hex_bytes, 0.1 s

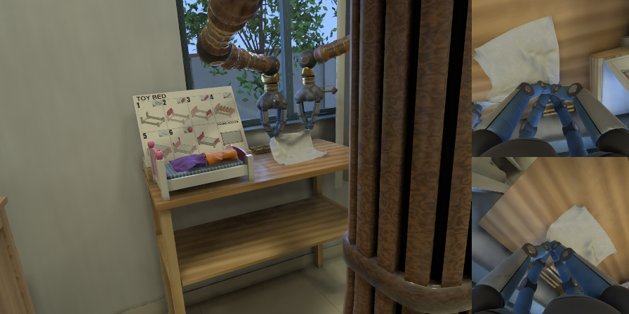R 314 263 1439, 0 100 0, -88 0 -47, 1, tips 0 -7 180, 10 1 183, 0 13 182, -12 -1 179. L 142 276 1374, 0 100 0, -62 0 -79, 4, tips 0 10 179, 10 2 178, 0 -13 179, -13 -2 180. Base. Camera 1144, -2 26 97, 100 8 0

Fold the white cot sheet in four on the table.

7F97FF7D6800800800FFF8008008008008008008008008008008008007F88007D580B8067E4FFF800800800800800800800800800800800800800800800
